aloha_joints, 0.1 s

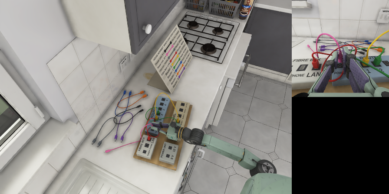R joints 117 82 -81 115 -98 22 3, 687 -406 95, 98 -8 -19, -7 -100 2, 11. Torso joints 610. Base. Camera 461 194 1197, 25 -56 -79, -94 -33 -6
[2.040, 1.430, -1.417, 2.007, -1.703, 0.391, 0.048, 0.09, 0.610, 0.000, 0.000, 0.000]

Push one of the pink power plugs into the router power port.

[2.044, 1.415, -1.427, 2.010, -1.716, 0.377, 0.043, 0.00, 0.610, 0.000, 0.000, 0.000]
